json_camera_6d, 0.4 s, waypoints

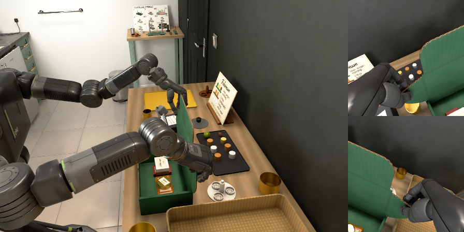R 62 153 756, -1 66 75, 99 -9 10, 0, tips 15 41 125, 21 54 125, 3 54 125, -12 53 122, -27 51 110. L 17 -16 1040, 7 97 23, -99 10 -10, 0, tips 16 -37 125, 22 -50 125, 4 -50 125, -13 -48 122, -27 -49 109. Base. Camera 731, -3 -86 -51
{"right": {"position": [0.062, 0.153, 0.756], "rotation": [-0.134, -0.747, 0.651, 0.991, -0.093, 0.097], "gripper": 0.000, "thumb": [0.015, 0.041, 0.125], "index": [0.021, 0.054, 0.125], "middle": [0.003, 0.054, 0.125], "ring": [-0.012, 0.053, 0.122], "little": [-0.027, 0.051, 0.110]}, "left": {"position": [0.017, -0.016, 1.040], "rotation": [0.117, 0.218, -0.969, -0.991, 0.096, -0.098], "gripper": 0.000, "thumb": [0.016, -0.037, 0.125], "index": [0.022, -0.050, 0.125], "middle": [0.004, -0.050, 0.125], "ring": [-0.013, -0.048, 0.122], "little": [-0.027, -0.049, 0.109]}, "base": [0.000, 0.000, 0.000]}

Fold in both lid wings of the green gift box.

{"right": {"position": [0.052, 0.154, 0.757], "rotation": [0.088, -0.753, 0.652, 0.996, 0.077, -0.045], "gripper": 0.000, "thumb": [0.017, 0.062, 0.116], "index": [0.020, 0.044, 0.121], "middle": [0.004, 0.049, 0.123], "ring": [-0.012, 0.049, 0.120], "little": [-0.027, 0.051, 0.110]}, "left": {"position": [0.006, -0.014, 1.039], "rotation": [0.336, 0.181, -0.924, -0.940, 0.133, -0.315], "gripper": 0.000, "thumb": [0.017, -0.059, 0.116], "index": [0.020, -0.040, 0.121], "middle": [0.004, -0.047, 0.123], "ring": [-0.013, -0.047, 0.121], "little": [-0.027, -0.049, 0.109]}, "base": [0.000, 0.000, -0.001]}
